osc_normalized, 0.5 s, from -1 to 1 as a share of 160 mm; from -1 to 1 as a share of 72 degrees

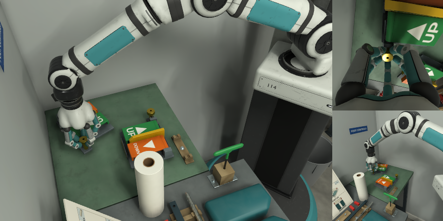R 546 -490 58, 0 0 -100, -44 90 0, 27, tips 0 -21 147, 21 -7 147, 13 17 147, -12 18 147, -21 -7 146. Base. Camera 918 59 754, -61 -40 -69, -54 84 0

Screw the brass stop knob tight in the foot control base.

[0.000, 0.000, -0.010, -0.002, 0.000, -0.573, 0.89, 0.000, 0.042, -0.032, -0.067, 0.022, -0.044, -0.042, -0.057, -0.042, 0.043, -0.062, -0.040, 0.068, 0.025, -0.043, 0.000, 0.000, 0.000]
